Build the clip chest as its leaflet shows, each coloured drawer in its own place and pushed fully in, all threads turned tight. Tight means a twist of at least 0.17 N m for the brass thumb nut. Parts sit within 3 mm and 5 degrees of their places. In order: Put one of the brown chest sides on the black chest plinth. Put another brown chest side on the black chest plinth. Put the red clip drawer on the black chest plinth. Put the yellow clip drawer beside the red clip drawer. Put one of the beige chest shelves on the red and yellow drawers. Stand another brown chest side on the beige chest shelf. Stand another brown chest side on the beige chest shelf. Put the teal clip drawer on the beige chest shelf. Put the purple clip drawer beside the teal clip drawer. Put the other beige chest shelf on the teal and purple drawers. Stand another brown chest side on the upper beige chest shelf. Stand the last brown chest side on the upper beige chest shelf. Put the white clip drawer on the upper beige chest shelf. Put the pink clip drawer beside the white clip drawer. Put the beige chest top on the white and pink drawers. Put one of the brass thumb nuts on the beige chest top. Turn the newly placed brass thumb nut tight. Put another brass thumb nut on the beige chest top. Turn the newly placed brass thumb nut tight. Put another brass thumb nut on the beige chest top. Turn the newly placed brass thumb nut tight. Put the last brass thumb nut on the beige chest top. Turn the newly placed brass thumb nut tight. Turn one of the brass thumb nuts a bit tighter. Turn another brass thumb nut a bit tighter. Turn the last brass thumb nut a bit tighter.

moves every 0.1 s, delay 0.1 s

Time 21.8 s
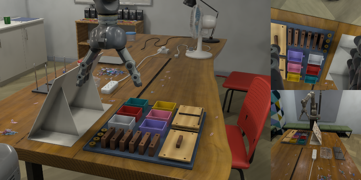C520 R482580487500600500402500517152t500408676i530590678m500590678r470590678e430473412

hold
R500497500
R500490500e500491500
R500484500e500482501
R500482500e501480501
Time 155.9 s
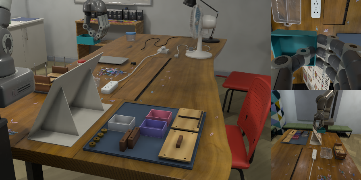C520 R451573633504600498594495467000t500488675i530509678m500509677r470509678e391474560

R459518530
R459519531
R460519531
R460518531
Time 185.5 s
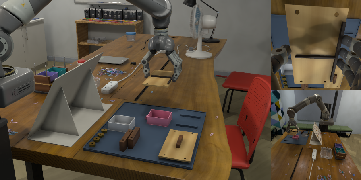C520 R528601579505600499595495469105t500433676i530561678m500562678r470561678e436491555

R463469526
R463469526
R463469526
R463469526
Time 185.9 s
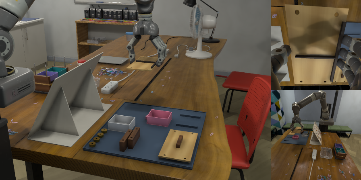C520 R512587590505600499595495469105t500433676i530561678m500562678r470561678e422482555

R462471527
R461474527
R459479528500500501500
R458484530
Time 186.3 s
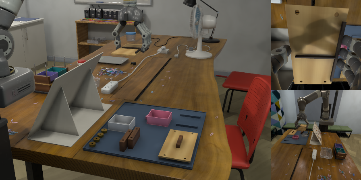C520 R495575602504600499595496468105t500433676i530561678m500562678r470561678e410475554

R457491531
R456496531
R455499531
R455501531500501501500
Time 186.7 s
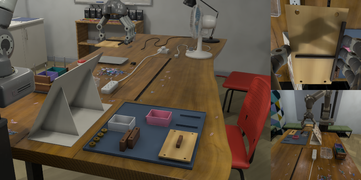C520 R478572614504600499595496468105t500433676i530561678m500562678r470561678e403473554

R456502531
R456504531
R456507530
R456510530
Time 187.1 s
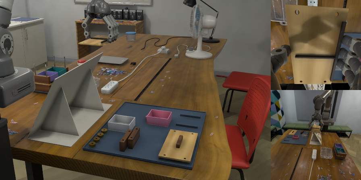C520 R456573629503600499594496467105t500433676i530561678m500562678r470561678e394473557

R457513530
R458515530
R458516530
R458517529
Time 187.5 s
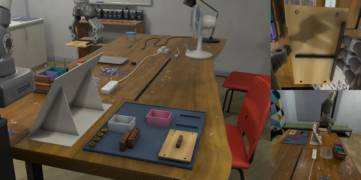C520 R439579641503600499594496467105t500433676i530561678m500562678r470561678e390476562

R458517529
R458517528
R458517529
R458518529
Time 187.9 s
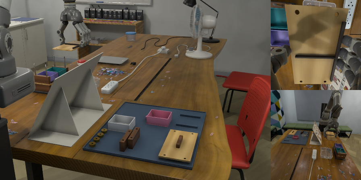C520 R420586654503600499594496467105t500433676i530561678m500562678r470561678e383481570

R459518529
R459518529500501500500
R458518529
R458518528501500500500
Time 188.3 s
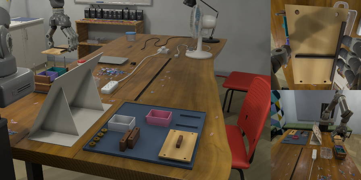C520 R402594667503600498594496467105t500433676i530561678m500562678r470561678e376490579

R461517527
R465515524
R475511518
R485506511
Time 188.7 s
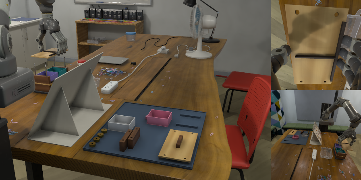C520 R383603680504600498594496467105t500433676i530561678m500562678r470561678e369503589

R494502504
hold
R500499500
hold
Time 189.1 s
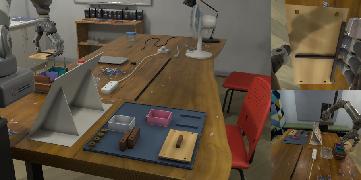C520 R380604682503600499594496467105t500433676i530561678m500562678r470561678e368504590

hold
hold
R503500494
R507501488
R511502481
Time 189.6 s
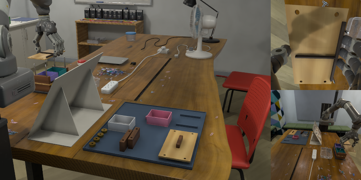C520 R381604680503600499594496467105t500433676i530561678m500562678r470561678e368502588

R513503476
R512503476
R510504480
R506506489499500500500
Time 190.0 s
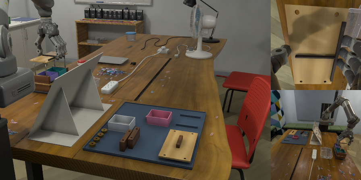C520 R386606670503600499594497467105t500433676i530561678m500562678r470561678e369494583

R503508497
R501509500
R500508500
R500509500
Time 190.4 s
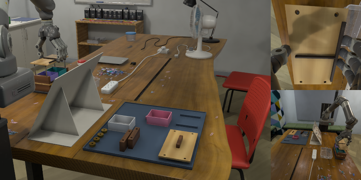C520 R387610669503600499594496467105t500433676i530561678m500562678r470561678e370496584

R500508500
R500504500
hold
hold
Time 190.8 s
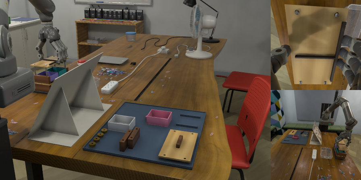C520 R387612669504600498594496467105t500433676i530561678m500561678r470561678e369497584

R501502500
R501503499
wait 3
R500502500
R499502500
R498502501
hold
R498502501
hold
R499502500
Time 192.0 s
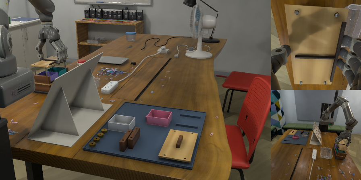C520 R387612669504600498594496467105t500433676i530561678m500561678r470561678e369497584

R500502500
hold
R500502500
hold
hold
R500502499
R499502498
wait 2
R500499500
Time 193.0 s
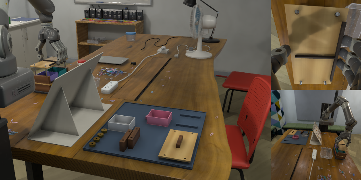C520 R387612669504600498594496467105t500433676i530561678m500561678r470561678e369497584

R500499501
R501500502
R501500502
R501499502
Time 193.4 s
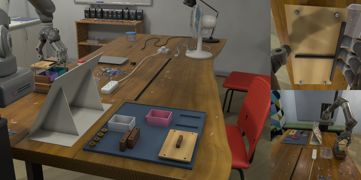C520 R387612669503600498594496467105t500433676i530561678m500561678r470561678e370497585

hold
hold
R500499501
R500499500
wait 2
R500506500
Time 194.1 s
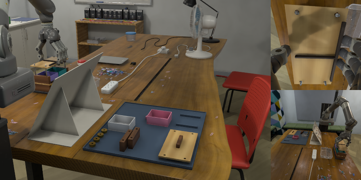C520 R387612669503600498594496467105t500433676i530561678m500561678r470561678e370497584

R500513500
R500522500
R500526500
R500522500
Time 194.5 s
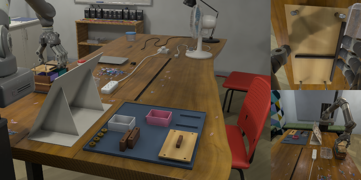C520 R387621669503600498594496467105t500433676i530561678m500561678r470561678e369501587

R500514500
R500506500
hold
hold
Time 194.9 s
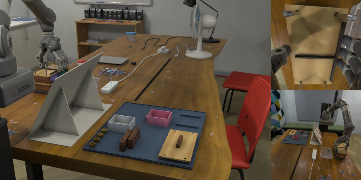C520 R387624669503600499594497467105t500433676i530561678m500561678r470561678e369502588

Rt500514501i500496501m500496500r500496501
Rt500506503i500509502m500505502r500509501
Rt500487503i500538495m500517502r500538495
Rt500475500i500553485m500520501r500553486
Rt500476500i500542485m500522499r500547482
Rt500484498i500524487r500525487
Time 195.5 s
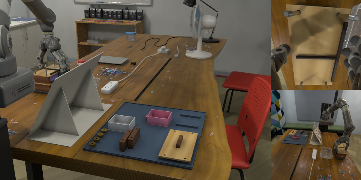C520 R387625669503600498594496467137t500419678i530603672m500579680r470603672e369503589

Ri500513491r500515489
Rt500496498i500509493
Ri500507494m500501500
R500496500t500506499i500505496m500492500
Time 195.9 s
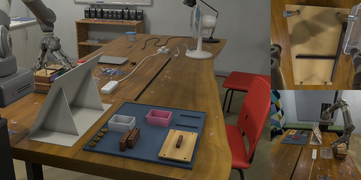C520 R387625669503600498594496467152t500409677i530621660m500590678r470623658e369503589

R500489500t500511500m500488500
R500477500t500511500
R500463500t500509499m500490499
R503454496500501500500t500507499m500490499
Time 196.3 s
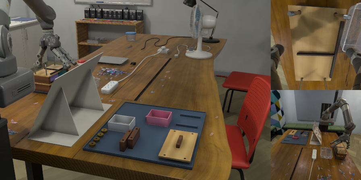C520 R387618669503600499594496467136t500419677i530625656m500578679r470624657e369498585

R508451490500503500500t500507499
R516457481500506500500t500507500
R526468470499509500500t500498500i500499501m500497500
R532477463499511501500t500502501i500497503m500489501r500497503
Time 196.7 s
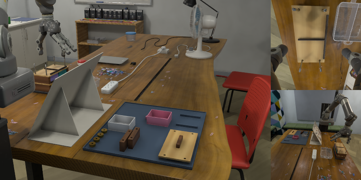C520 R392598663503600500592497461119t500427676i530625657m500569678r470624657e371486574

R533480461499511501500t500502500i500499500m500499500r500500499
R533480461499511500500t500502500m500499500r500500499
R533481461499511500500t500503500i500502498m500505500r500502498
R533481460499512500500
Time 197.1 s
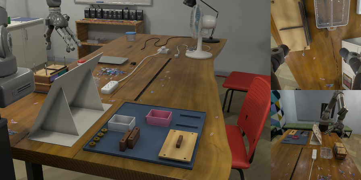C520 R405590648502600499585498447114t500427676i530623658m500565678r470623658e375477565

R533481459499512500500
R532481459499511500500
R532482459499512500500
R533482459499512500500
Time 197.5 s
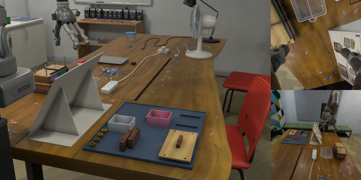C520 R421580628502600499573498431116t500428676i530625656m500568678r470625657e381467547

R533482459499511500500
R532485459499511500500
R532489457499512500500
R533492456499513500500
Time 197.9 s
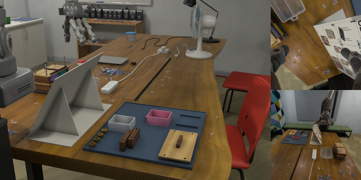C520 R435573610501600499560499420116t500428676i530625657m500568678r470625657e385463534

R533495456499512500500
R533498456499512500500
R532499456500512500500
R532499455500512499500
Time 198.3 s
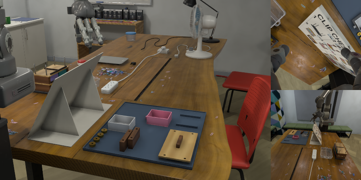C520 R449571590500600499543499410116t500428676i530625657m500568678r470625657e388461524

R531499455499512499500
R530502455499512500500
R531504456500512500500
R530510456500511500500
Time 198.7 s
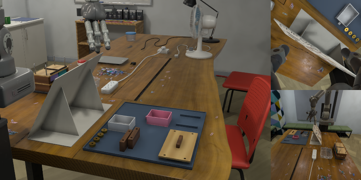C520 R463572570500600499526499403116t500428676i530625657m500568678r470625657e390460519

R528519458499511500500
R526526461499510499500
R525531463500509499500
R523533464500509499500
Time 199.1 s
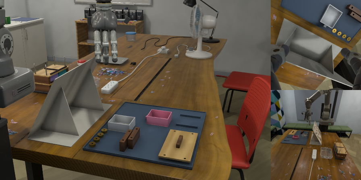C520 R475581552500600500510500400116t500428676i530625657m500568678r470625657e396462528

R522535465500509499500
R522536466500509499500
R522536466500509499500
R521537466500509499500
